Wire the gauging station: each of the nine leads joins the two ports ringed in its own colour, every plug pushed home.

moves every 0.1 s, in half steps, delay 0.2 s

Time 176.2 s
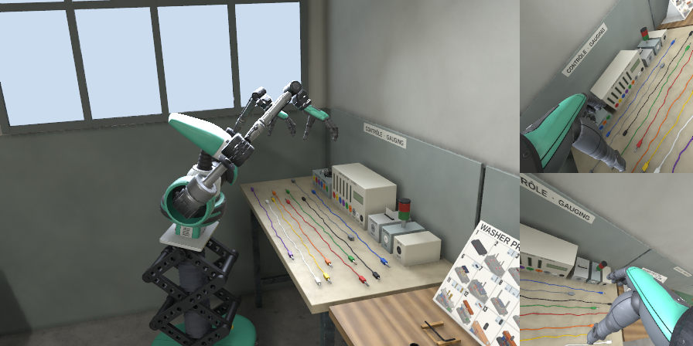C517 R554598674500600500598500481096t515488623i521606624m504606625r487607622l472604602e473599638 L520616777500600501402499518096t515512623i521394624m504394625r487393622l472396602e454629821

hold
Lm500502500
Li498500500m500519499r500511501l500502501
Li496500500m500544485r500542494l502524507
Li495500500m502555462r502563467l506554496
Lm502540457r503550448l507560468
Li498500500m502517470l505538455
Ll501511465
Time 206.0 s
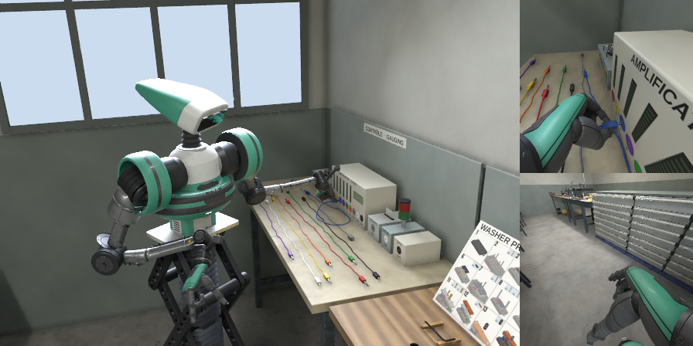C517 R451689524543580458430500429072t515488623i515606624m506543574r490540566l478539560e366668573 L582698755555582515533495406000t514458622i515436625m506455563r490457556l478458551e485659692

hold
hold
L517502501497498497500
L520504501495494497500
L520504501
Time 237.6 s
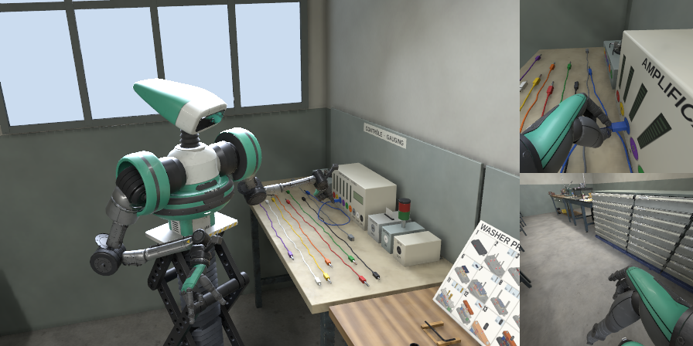C517 R450690524543580458430500429072t515488623i515606624m506543574r490540566l478539560e366668573 L580698756555582515538492408000t509460624i516446626m506455563r490457556l478458551e486659691

L530512504
hold
hold
L531512502497502497500
L533512501496498495500
L532512504
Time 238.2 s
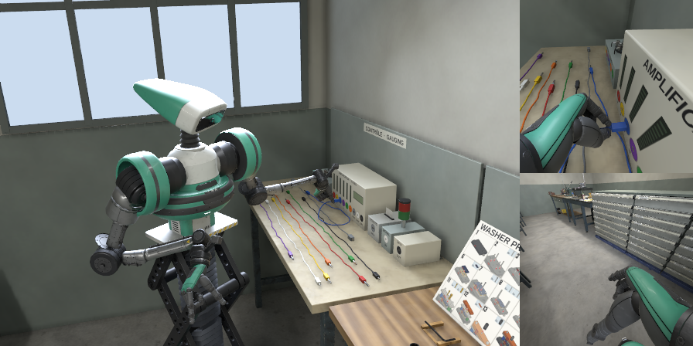C517 R450690524543580458430500429072t515488623i515606624m506543574r490540566l478539560e366668573 L580698756555582514538490408000t508460623i516446626m506455563r490457556l478458551e486659691

L531510505
hold
hold
L531512502
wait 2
Lt511467483i508535479m500500501r500500501
Lt509483493i504519491m500502503r500500503l500500502
Lt507503500i500498498m500500506r500501505l501503505
Lt507511501i499491499m500501506r500502505l501503507
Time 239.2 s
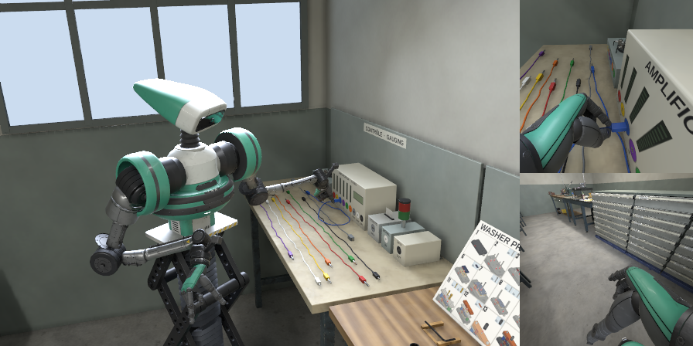C517 R450690524543580458430500429072t515488623i515606624m506543574r490540566l478539560e366668573 L580698756555582515540489409000t508460623i516446626m506455563r490457556l478458551e487659691

Lt507512501i499490499r500501504
Lt509512502i499493500m500500502l500500504
Lt502504500m500500502r500500502
Lt499500500i500500501m500500502r500500502
L489494499503506500500t498498500i500502500m500500502
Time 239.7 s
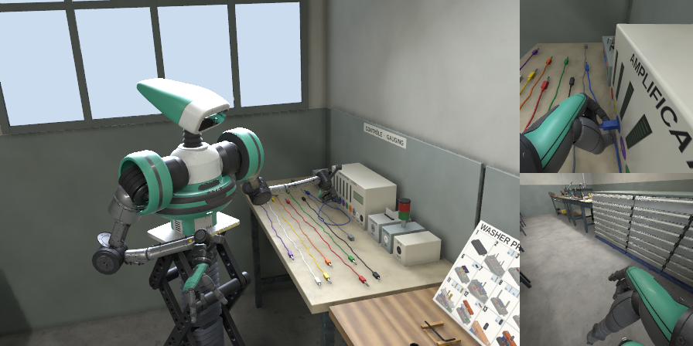C517 R451689524542580458430500429072t515488623i515606624m506543574r490540566l478539560e366668574 L585700756556582513539489408011t516471624i515435625m506457570r490458563l478461558e489659691

L482496497510516502500m500500502r500500501
L478496496517522504500t500499500m500500502r500501501
L475494495520524504500i500501500e444498509
L480494496515520503500r500501501
hold
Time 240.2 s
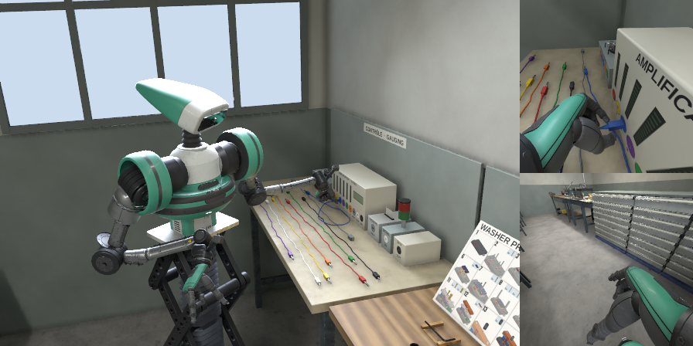C517 R451689524543580458430500429072t515488623i515606624m506543574r490540566l478539560e366668573 L581699755556581514528497404010t515471624i515435625m507457573r490459565l478461560e480659692

hold
L501500502
hold
hold
L487488498
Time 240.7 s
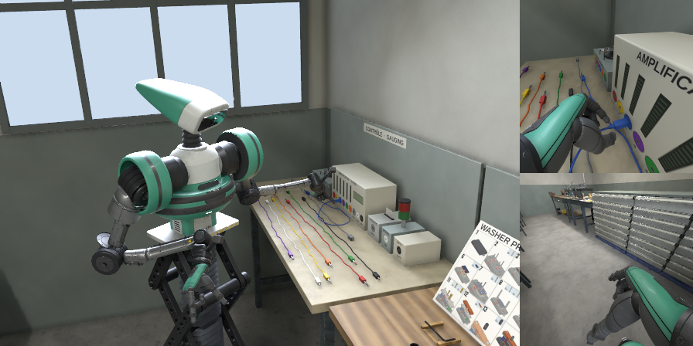C517 R451689524543580458430500429072t515488623i515606624m506543574r490540566l478539560e366668573 L579699755557581514522502402010t515471624i515435625m507457574r490460566l478461560e477659692

L474476491
L460462479
L453454467
L451452458e441496493
L454454455
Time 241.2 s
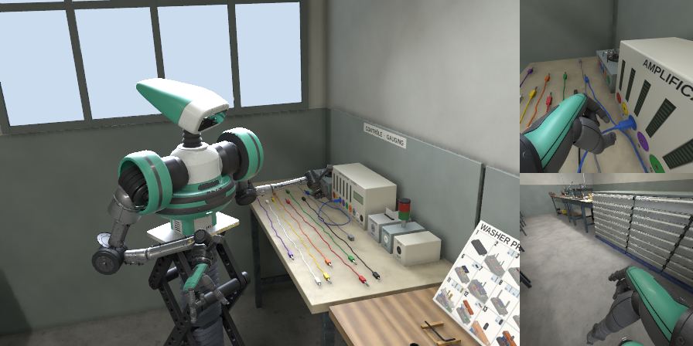C517 R451689524543580458430500429072t515488623i515606624m506543574r490540566l478539560e366668573 L573693752557581514522502402010t515471624i515435625m507457574r490460566l478461560e469659691

L462462459
L473474468
L484486482
hold
hold
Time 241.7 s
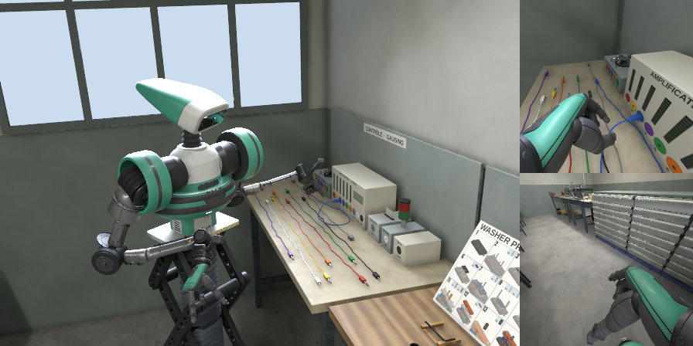C517 R451689524543580458430500429072t515488623i515606624m506543574r490540566l478539560e366668573 L563684742557581514522501402010t515471624i515435625m507457574r490460566l478461560e459659689

hold
L509496489500506500500
L541484449497524500500
L584464374495556497500e516492518
L616442289493588495500e524488524
L608426224495612494500e532486525
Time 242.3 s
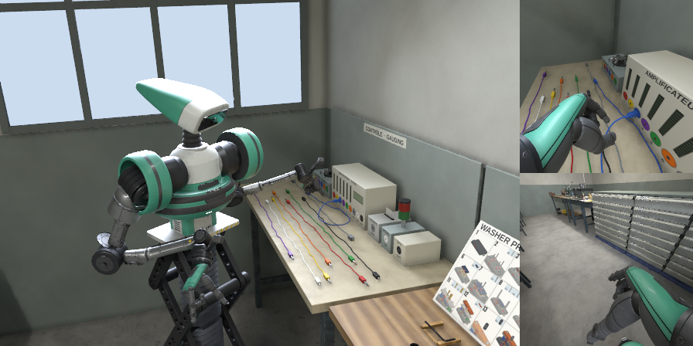C517 R451689524543580458430500429072t515488623i515606624m506543574r490540566l478539560e366668573 L566682738557581509515501401010t515471624i515435625m507457574r490460566l478461560e460659689

L569420200496618490500e534484524
L520430229498606489500e527486522
L491450307498576491500e519490516
L487472400499540496500
L494490468499516498500
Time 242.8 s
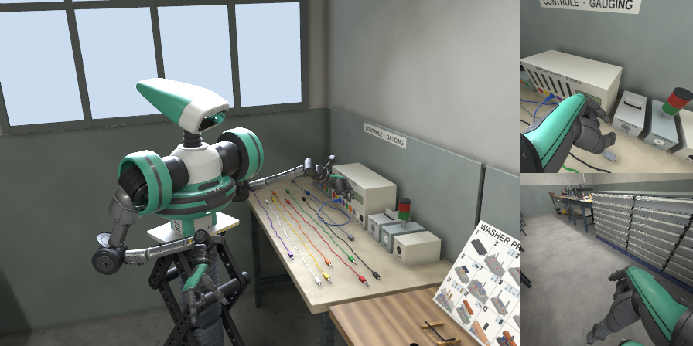C517 R451690524542580458430500429072t515488623i515606624m506543574r490540566l478539560e366668573 L585666672547578458434499425009t515471624i515435625m507457574r490460566l478461560e468656695

hold
L501500502
hold
hold
L499512511t500504500i500496500
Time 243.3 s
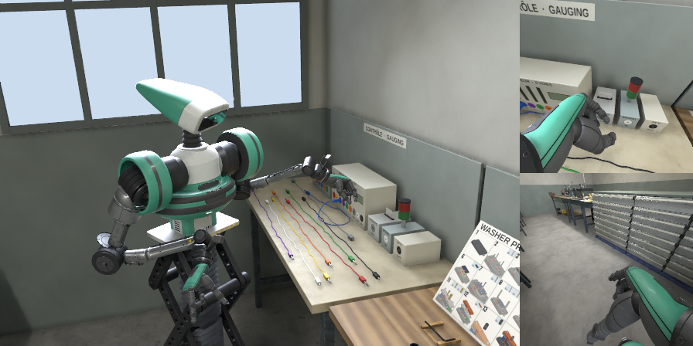C517 R451689524543580458430500429072t515488623i515606624m506543574r490540566l478539560e366668573 L583662659539577449421500439009t515471624i515435625m507457574r490460566l478461560e469655696

L498526523500504500500t500505500i500495500
L499544535500516500500
L500554545500526500500
L500560552500532500500
L500562555500536500500e494476518
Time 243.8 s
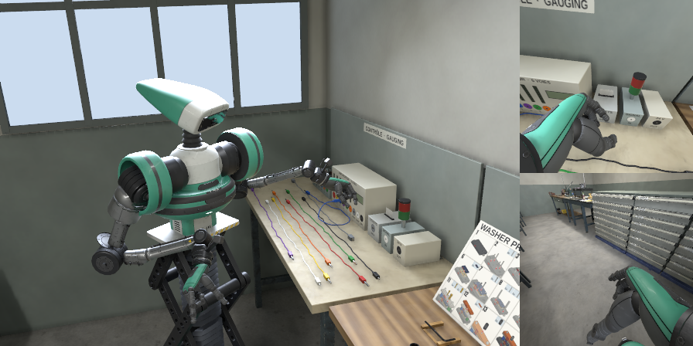C517 R451690524543580458430500429072t515488623i515606624m506543574r490540566l478539560e366668573 L583670665534577446415500447017t515475624i515431625m507457574r490460566l478461560e464652698

L500564555502536499500e506484513
L500566552502536499500e517488514
L501570544502534499500
L502572536500530500500
L501568520500520500500
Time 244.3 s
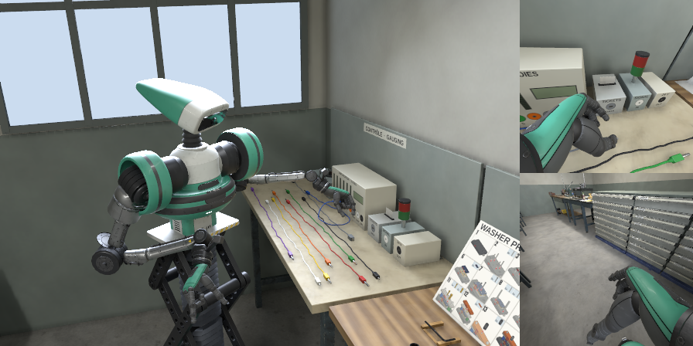C517 R451690524543580458430500429072t515488623i515606624m506543574r490540566l478539560e366668573 L582688679515577438403500476017t515476624i515431625m507457574r490460566l478461560e467648702

L501560504
L500544494
L501530492
L500516494
L500506497502500499500
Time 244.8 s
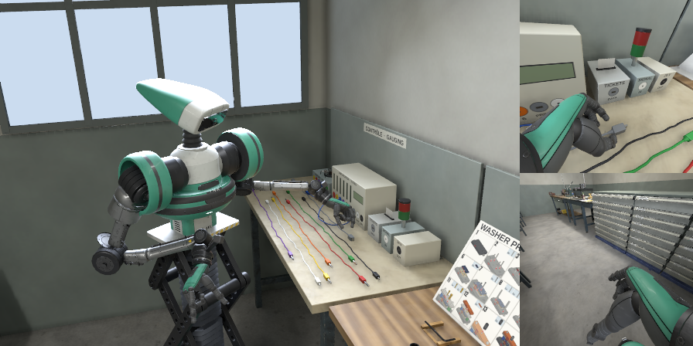C517 R451689524543580458430500429072t515488623i515606624m506543574r490540566l478539560e366668573 L582701681510577437401500484017t515476624i515431625m507457574r490460566l478461560e471652700

L500500500
hold
L500500500
L505508493500498500500
L509516487500496500500
L510526481501494502500
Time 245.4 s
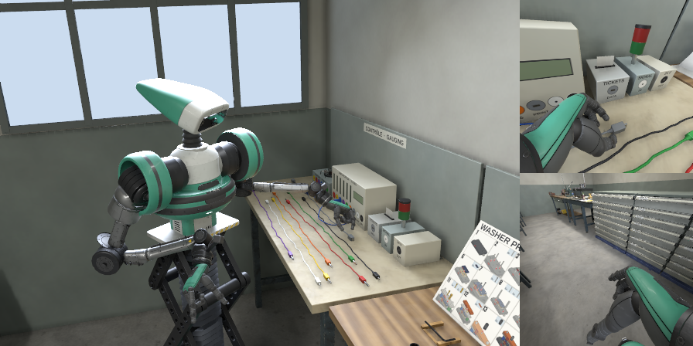C517 R451689524543580458430500429072t515488623i515606624m506543574r490540566l478539560e366668573 L583703680510578438401500484017t515476624i515431625m507457574r490460566l478461560e471653699

L510530481501494502500
L505526485
L503516492
L502508496
hold
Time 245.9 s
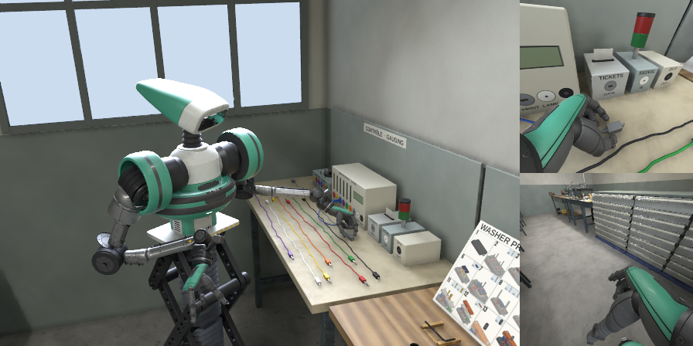C517 R451689524543580458430500429072t515488623i515606624m506543574r490540566l478539560e366668573 L585709676512578438402500481017t515476624i515431625m507457574r490460566l478461560e473655696

L500500500
hold
Lt500497500i500503500
Lt500495500i500505500
Lt500495500i500505500
Lt500496500i500505500
Lt500496500i500505500
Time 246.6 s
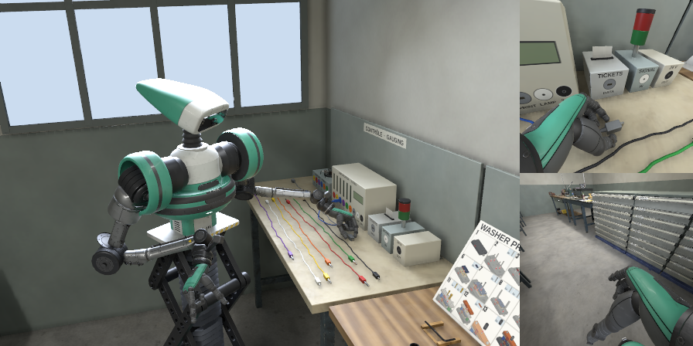C517 R451689524543580458430500429072t515488623i515606624m506543574r490540566l478539560e366668573 L585710676512578438402500481012t515472624i515434626m507457574r490460566l478461560e473655696

Lt500496500i500505500
Lt500496500i501506500
Lt500496499i501505498
Lt501489497i502512496m500500498r500500498l501500498
Lt502482494i503517493m500500497r500500497
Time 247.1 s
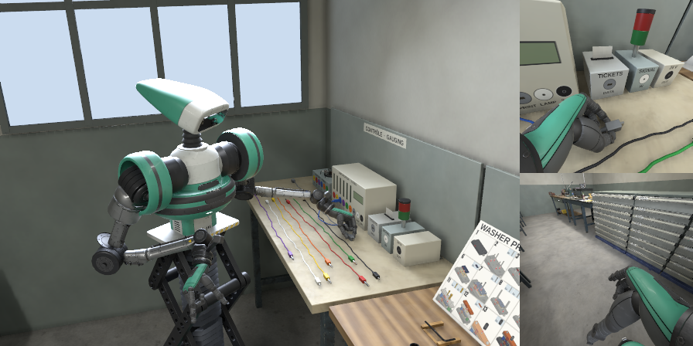C517 R451689524543580458430500429072t515488623i515606624m506543574r490540566l478539560e366668573 L585710676512578438402500481006t515469625i516439626m507457574r490460566l478461560e473655696

Lt502482493i503517493m500500497r500500497l501500497
Lt502481493i503518493m500500497r500500497
Lm500500497r500500497l501500497
Lm500500497r500500497
Lm500500497r500500497l500500498
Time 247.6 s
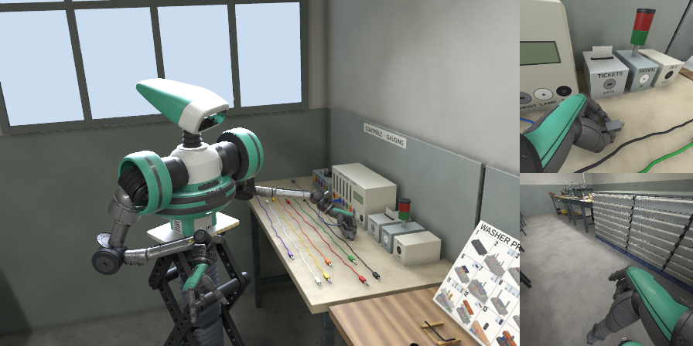C517 R451689524543580458430500429072t515488623i515606624m506543574r490540566l478539560e366668573 L585710676512578438402500481004t515467624i516440625m507456570r490460562l479461557e473655696

L500496500m500500497r500499497l500500498
L499482498
L497466500498498501500m500500497r500499498l500499498
L493456498491494505500e487480516
L490454498484488509500
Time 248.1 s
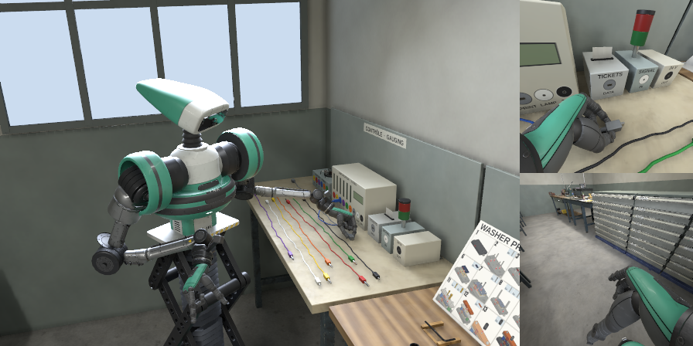C517 R451689524543580458430500429072t515488623i515606624m506543574r490540566l478539560e366668573 L585707676512578439402500480004t515467624i516440625m507456566r490459558l479461553e472654697

L490464501478482514500m500499499r500499499l500499499
L490478501475478517500
L494486500472476516500
L494488500472478516500r499498499l500499499
L496490498473478518500
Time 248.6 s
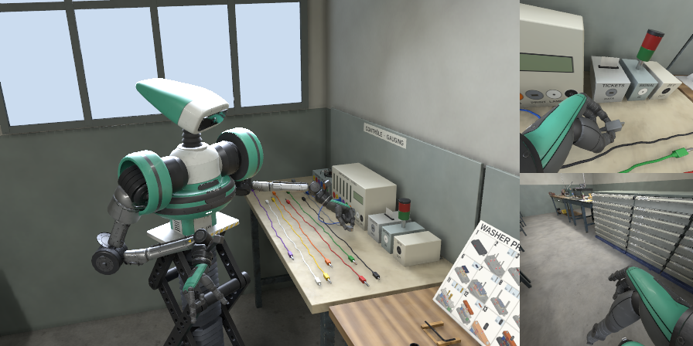C517 R451689524543580458430500429072t515488623i515606624m506543574r490540566l478539560e366668573 L583698675514568428407485468004t515467624i516440625m507455563r490458556l478459551e469652699

L496490498473478518500
L497492497473478518500
L499492498473478518500
L500492497475476517500
L499492496475476517500
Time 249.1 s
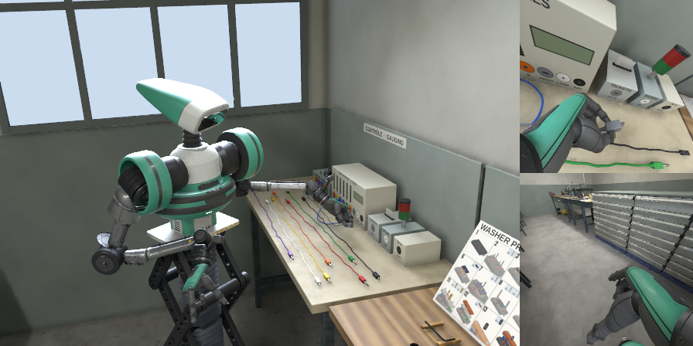C517 R451689524543580458430500429072t515488623i515606624m506543574r490540566l478539560e366668573 L582695674521552417419462456004t515467624i516440625m507455563r490457555l478458550e467652698

L499492496472478516500
L499490496472478516500
L500492494473478518500
L501492492473478518500
L502494493473478518500
